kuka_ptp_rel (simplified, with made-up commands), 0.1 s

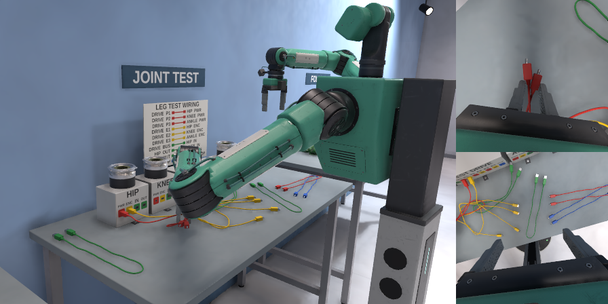R joints 118 33 -97 110 -66 90 -105, 491 -99 390, 0 0 -100, 0 -100 0, 110. L joints 28 61 -42 113 59 -114 171, 425 430 60, -26 30 -92, 75 66 0, 25. Torso joints 692. Camera -418 1121 537, 67 -71 -22, -72 -70 4

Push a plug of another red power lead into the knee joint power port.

L: PTP_REL {A1 0.59, A2 -0.74, A3 -0.60, A4 0.23, A5 -0.52, A6 -0.03, A7 -1.80}
L: GRIP(30.0)
